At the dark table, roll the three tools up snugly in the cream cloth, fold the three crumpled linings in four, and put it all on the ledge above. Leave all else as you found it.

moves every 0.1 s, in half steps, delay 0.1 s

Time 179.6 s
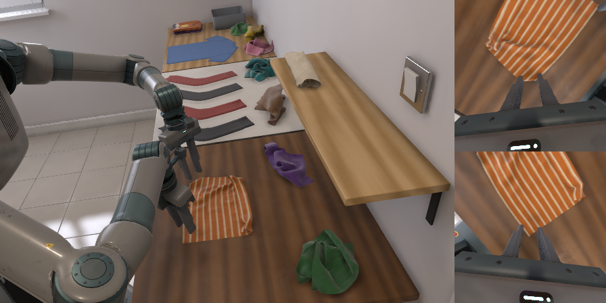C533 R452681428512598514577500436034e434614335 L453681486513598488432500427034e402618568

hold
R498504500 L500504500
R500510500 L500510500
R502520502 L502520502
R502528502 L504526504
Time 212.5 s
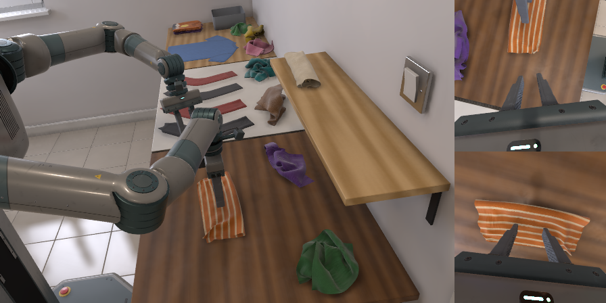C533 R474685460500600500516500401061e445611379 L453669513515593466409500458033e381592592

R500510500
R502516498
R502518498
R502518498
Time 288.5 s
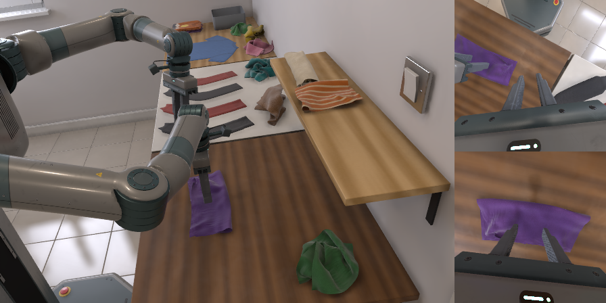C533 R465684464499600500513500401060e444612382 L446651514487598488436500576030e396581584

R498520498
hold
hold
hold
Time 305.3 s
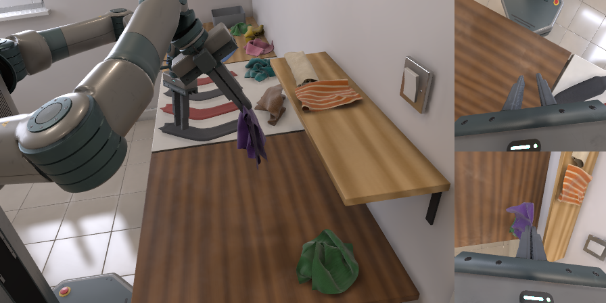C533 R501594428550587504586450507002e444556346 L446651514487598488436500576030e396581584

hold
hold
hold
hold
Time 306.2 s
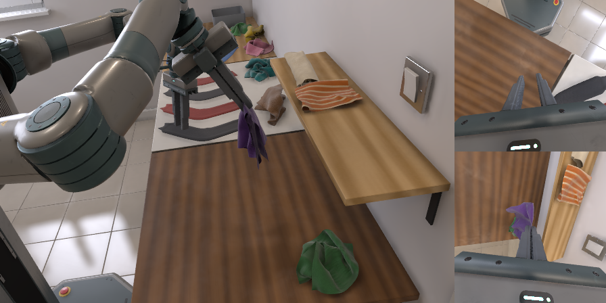C533 R501594427550587504586450507002e444556346 L446651514487598488436500576030e396581584

R530460503501500490500
R540450504501500486500
R550444504501500484500
R556442503502500482500
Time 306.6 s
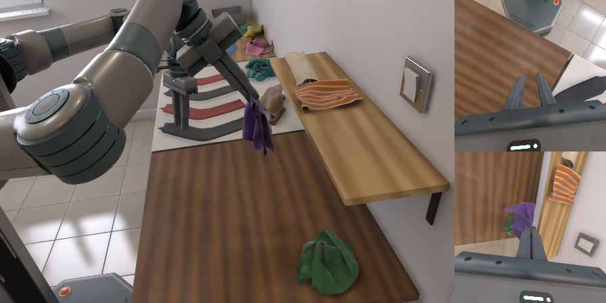C533 R506588428554584504584446507002e444554347 L446651514487598488436500576030e396581584

R560442503504500482500
R560450505504500480500
R562456504502500480500
R564466506502500480500
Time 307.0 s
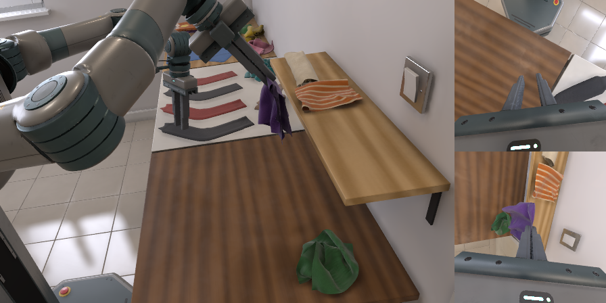C533 R516579429561579505579439506002e444551350 L446651514487598488436500576030e396581584

R564474506502500482500
R566482506502498482500
R568490506502500482500
R570496504502500482500
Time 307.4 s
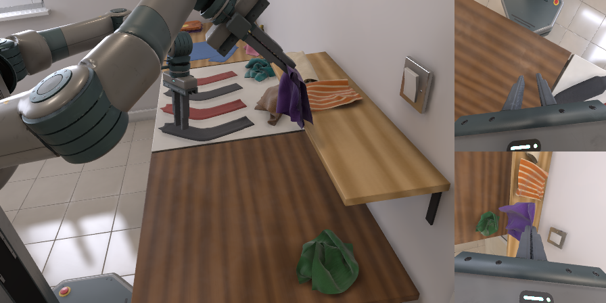C533 R527575431569572506572431506002e445550353 L446651514487598488436500576030e396581584

R572500506501500484500
R574502507501500484500
R576504509501500484500
R576504507501500484500
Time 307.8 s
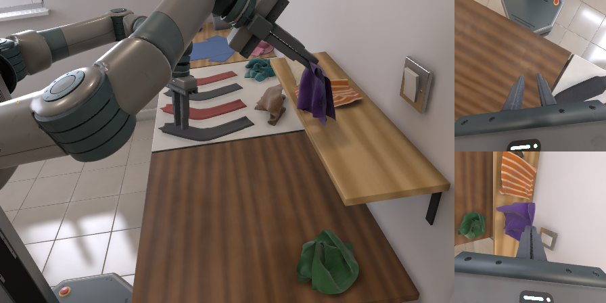C533 R539575432575566506566425505002e446553357 L446651514487598488436500576030e396581584

R576506507501500484500
R576506507502500482500
R576508505502500482500
R574508505502500482500
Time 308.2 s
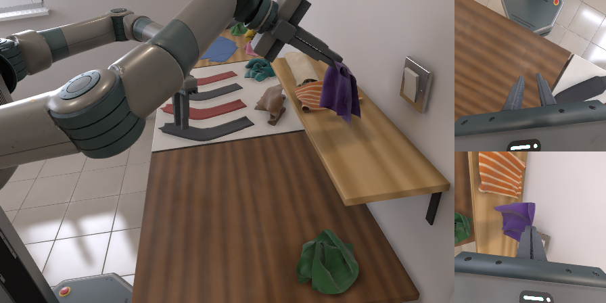C533 R552576434580560507560420505002e448556362 L446651514487598488436500576030e396581584

R572510504501500484500
R564512504501498484500
R554514503501500484500
R540512502501500486500
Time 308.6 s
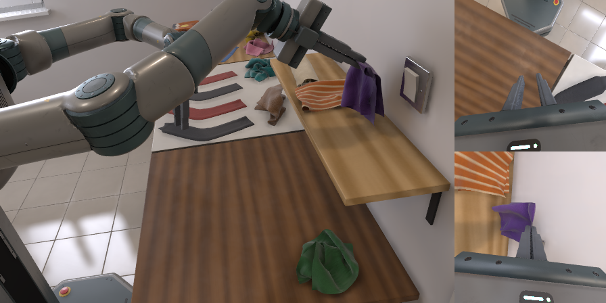C533 R564578435585553507553415504002e449559369 L446651514487598488436500576030e396581584

R528510501501500490500 L498498498
R516506497
hold
hold
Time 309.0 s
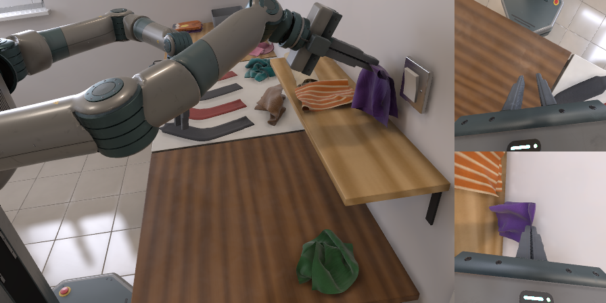C533 R570580435588548507547412504002e450562372 L446651514487598488436500576030e396581584

hold
hold
hold
hold
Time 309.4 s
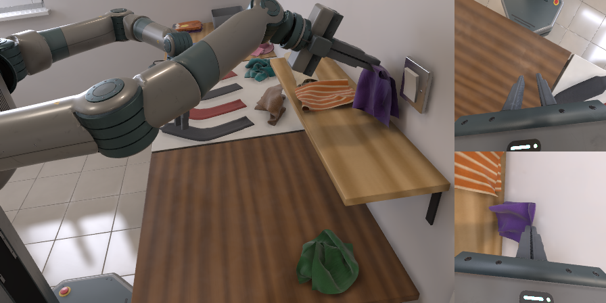C533 R571581435588547507547412504002e450563372 L446651514487598488436500576030e396581584

R496496498
hold
hold
hold
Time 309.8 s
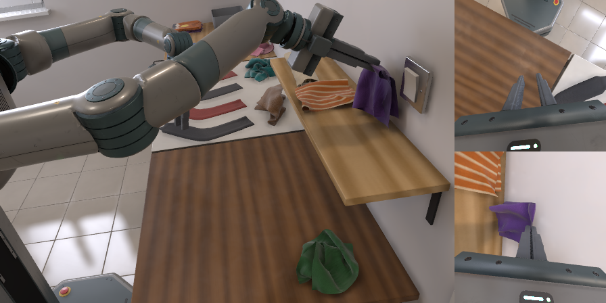C533 R571580435588547507547412504002e450562372 L446651514487598488436500576030e396581584

hold
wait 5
R496498496
R496502496
R494508495
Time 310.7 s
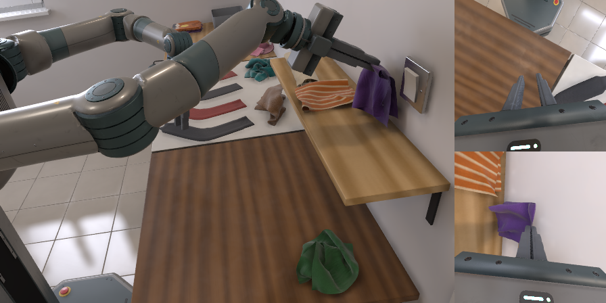C533 R570580435588547508547412504002e450562372 L446651514487598488436500576030e396581584

R493514493502500498500
R491518491
R485518483
R480516476500500498500
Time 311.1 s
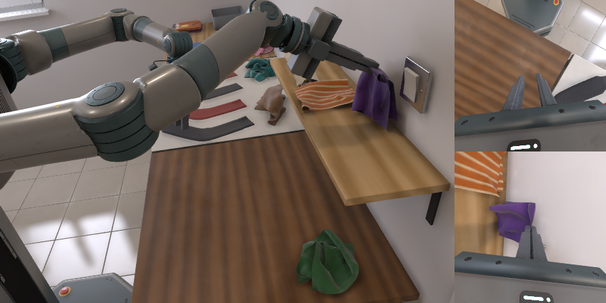C533 R570582435588547508547412504002e450564370 L446651514487598488436500576030e396581584

R472514473500500496500
R468514475
R466514481
R465516487500500498500
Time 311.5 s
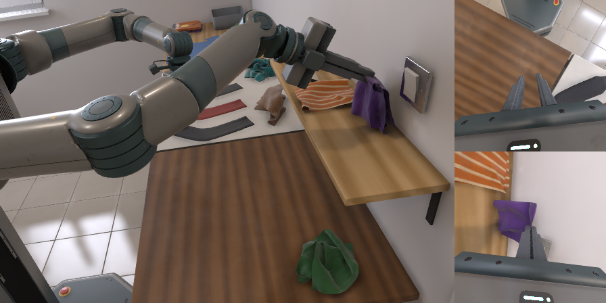C533 R566585431589545508545411504002e449566363 L446651514487598488436500576030e396581584

R463518491500500498500
R463520493
R463520493500500496500
R465520493
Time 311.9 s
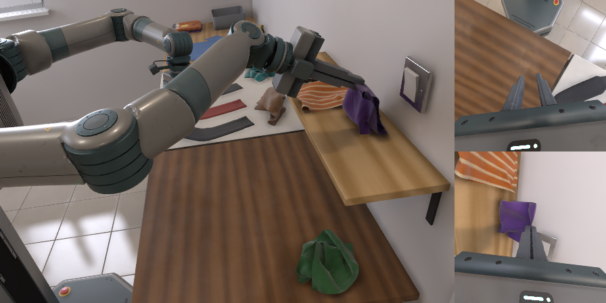C533 R561588430589544508544410503002e449568357 L446651514487598488436500576030e396581584

R466522495500500496500
R466524495500500496500
R466526495501500494500
R466526495
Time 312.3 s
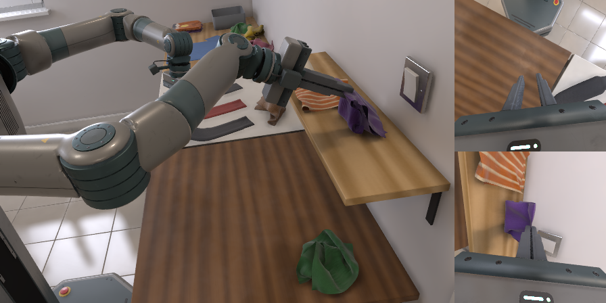C533 R556592429590542508542409503002e448571353 L446651514487598488436500576030e396581584

R468526495501500494500
R470526495501500494500
R472530497501500494500
R474530498501500494500
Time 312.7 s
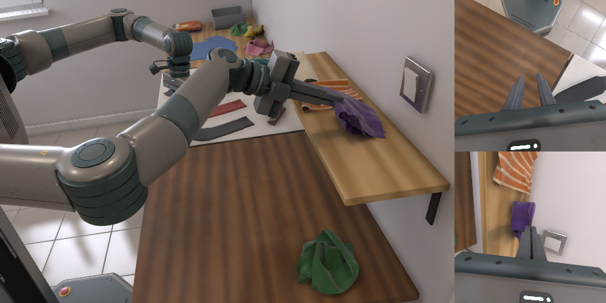C533 R551597429591540508540408503002e447575349 L446651514487598488436500576030e396581584

R476532498501500494500
R478534498501500494500
R478534498501500494500
R478532496501500494500
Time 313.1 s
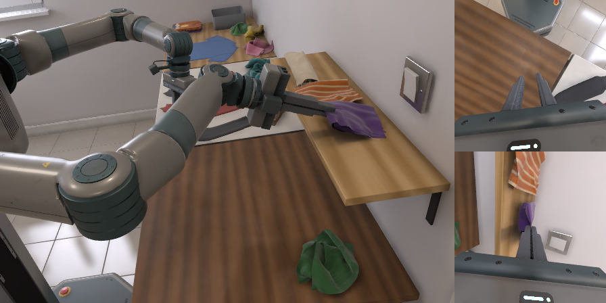C533 R547603429593537508537407503002e446580347 L446651514487598488436500576030e396581584

R478530496
R480524496
R484518499e498510498
R488512499e500502500
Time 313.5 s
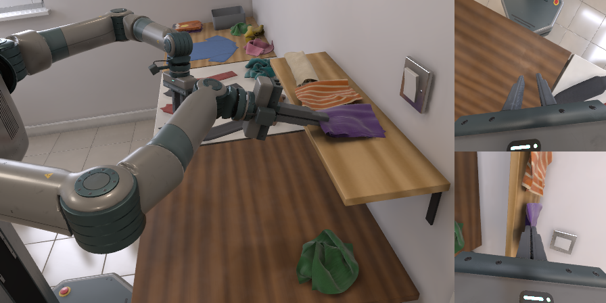C533 R544608428594534508534406503002e445584345 L446651514487598488436500576030e396581584

R492506497
R494502497
hold
hold
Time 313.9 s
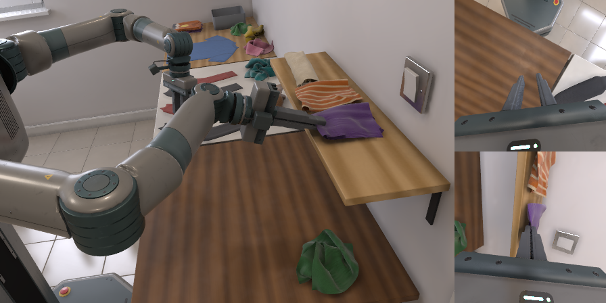C533 R543610428594534508534406503002e445585345 L446652514487598488436500576030e396581584

hold
R500494498500500500510
R502490498500500500518
R502486498500500502500
R502492498
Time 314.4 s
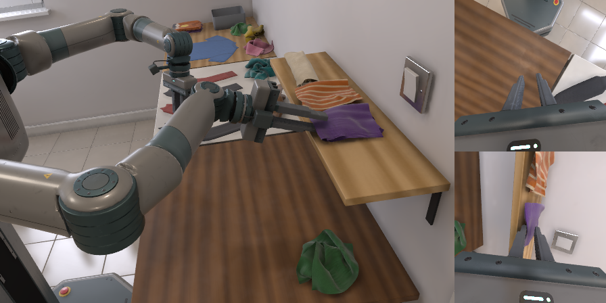C533 R543609428594534508534406503020e445584345 L446651514487598488436500576030e396581584

R502490498
hold
hold
hold
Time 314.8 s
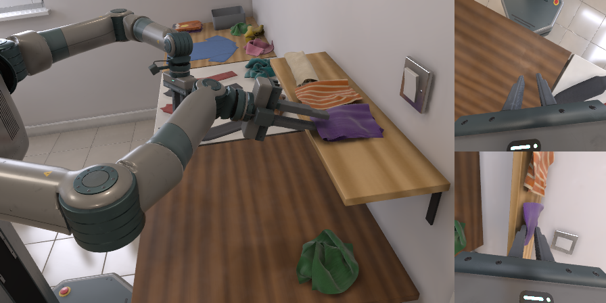C533 R543608428593535508535406503020e445583345 L446651514487598488436500576030e396581584

hold
hold
R488498497
R476500496500500502500
R460500494
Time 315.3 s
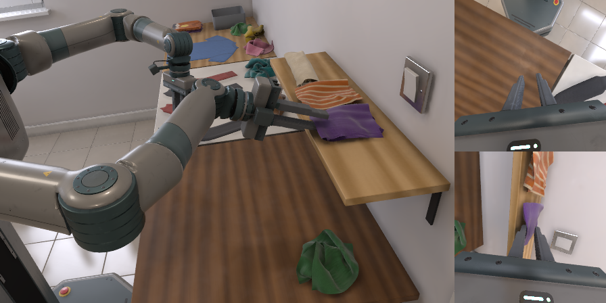C533 R543608428593535508535406503020e445583345 L446651514487598488436500576030e396581584

R448500493500500504500
R430498492499500508500
R415496488499500510500
R407494484499500514500
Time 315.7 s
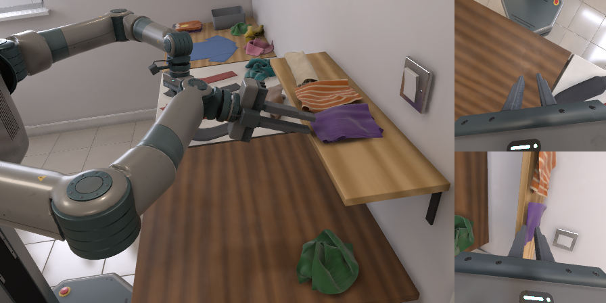C533 R534608428592538508538408503020e444583342 L446651514487598488436500576030e396581584

R408496478501500516503e489476469
R422498475504504518500e490482475
R436502474508508519500e492488479
R450506473515512517500
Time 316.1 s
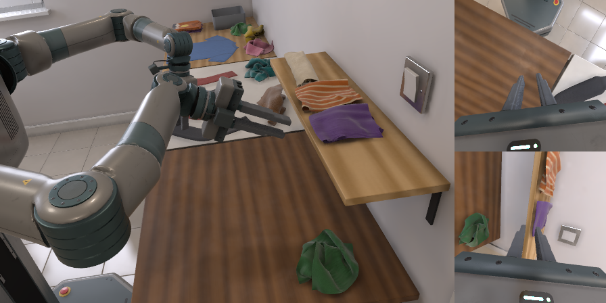C533 R520608424589546508546411502023e442580336 L446651514487598488436500576030e396581584

R458514472518516518500
R465520469521518516500
R467526467521520516503
R469532465523518516500
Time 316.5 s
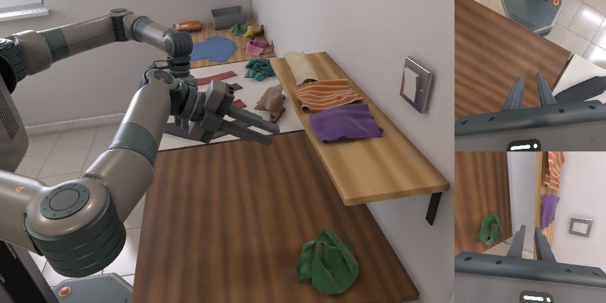C533 R513610420584553505554416489024e441580333 L446651514487598488436500576030e396581584

R471536463522518518500
R473540461522518518500
R476544460522520518500
R479548460523520516500
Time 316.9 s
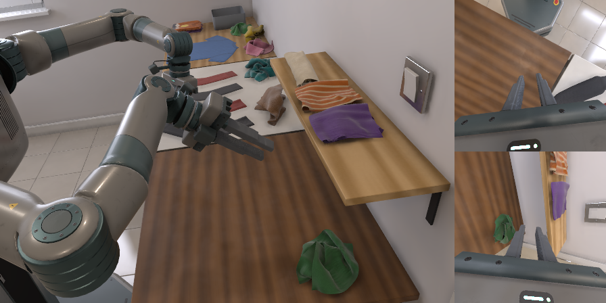C533 R509616414579561504560424473026e439585329 L446651514487598488436500576030e396581584

R481550460523520516503
R485550463523518516500
R487550463523518516500
R489550463523518516500
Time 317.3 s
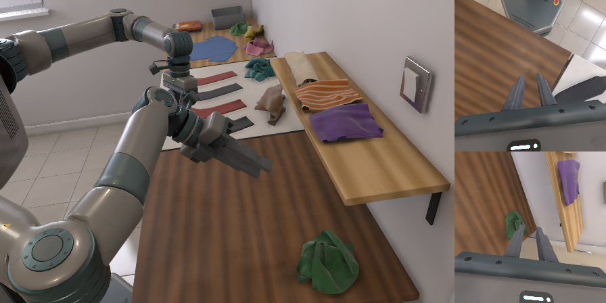C533 R507625408574568504562435457029e435590324 L446651514487598488436500576030e396581584

R493548463523518516500
R495544465521520516500
R499542468521522514500
R499542470519524514500e489520491
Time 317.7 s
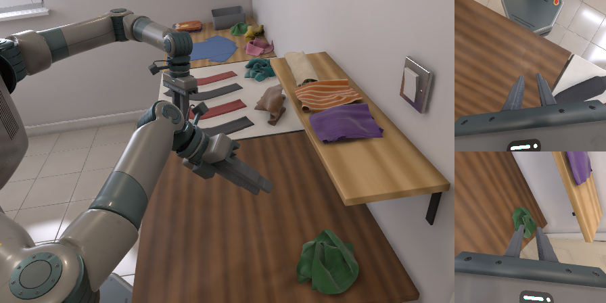C533 R506633402568573505562447443029e432595320 L446651514487598488436500576030e396581584

R501540470517526512500e489518489
R501540470517526512500
R503542470517526512503
R503542472517526512500
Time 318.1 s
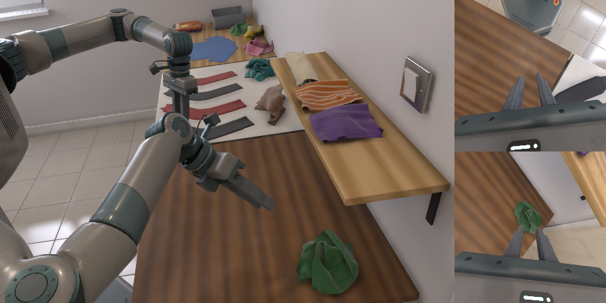C533 R506640397563578504556458429032e430598318 L446651514487598488436500576030e396581584

R504542472517528512500
R506540472517528510500
R507542470517526510500
R508542473517526510500
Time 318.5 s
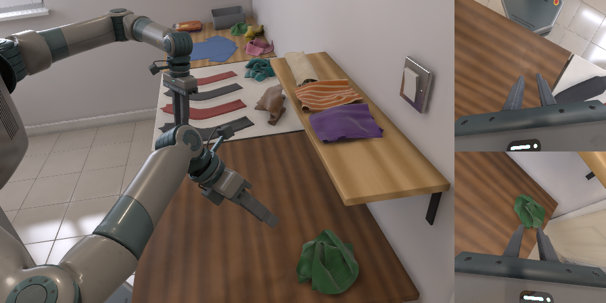C533 R507647393558581502547469417032e428602317 L446651514487598488436500576030e396581584

R508542473517526512500
R510544473517526512500
R512544473517528512500
R514544473517528512500
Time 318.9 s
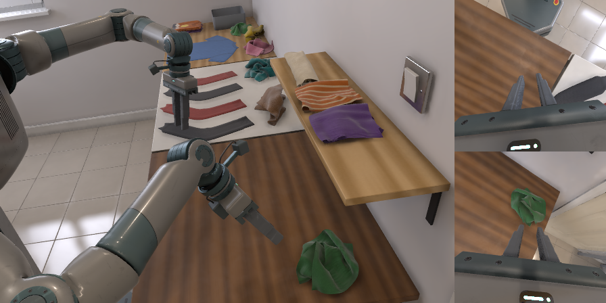C533 R509654389553585502536480409032e426606317 L446651514487598488436500576030e396581584

R516544475517526512500
R518544476515526509500
R520544476515526509500
R520538480515524509500
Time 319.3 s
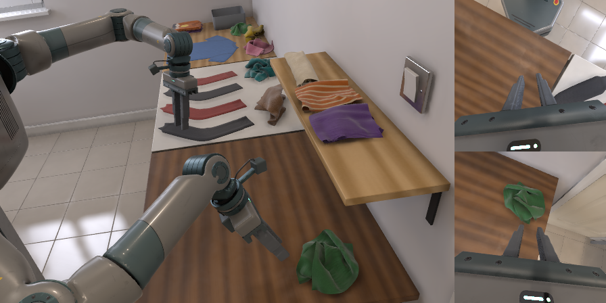C533 R512662384548588502522491403032e425609317 L446651514487598488436500576030e396581584

R518534482513520507500
R515526485510516505500
R511518489508512505500
R507510495
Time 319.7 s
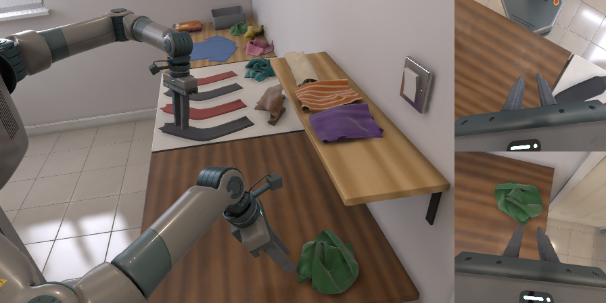C533 R515668382544590504511498401032e425612319 L446651514487598488436500576030e396581584

hold
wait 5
R498498502
hold
hold
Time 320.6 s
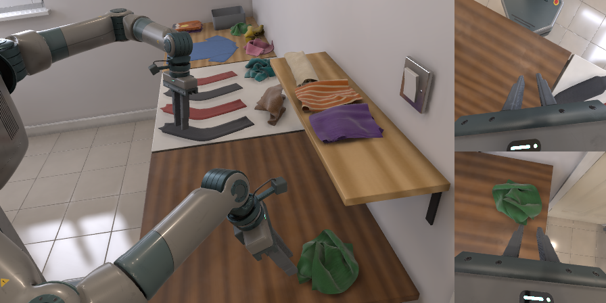C533 R516669381543590504509500400032e425613319 L446651514487598488436500576030e396581584

hold
R502504496500502498500
R507508495
R511518491500502496500
R517522489501500494497
